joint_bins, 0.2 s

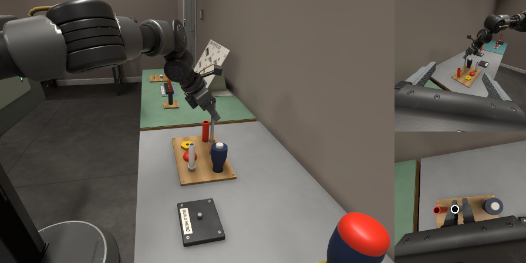R joints 102 -1 -105 65 -62 -12 -33, 718 4 965, 56 10 -82, 18 -98 0, 12. L joints 13 71 10 121 -40 18 -108, 509 342 1114, 61 -78 -16, -79 -59 -17, 110. Torso joints 675. Camera 564 -638 1286, 13 85 -50, 99 -14 1

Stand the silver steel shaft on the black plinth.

142 128 135 124 116 140 126 0 129 128 127 128 128 128 128 255 128
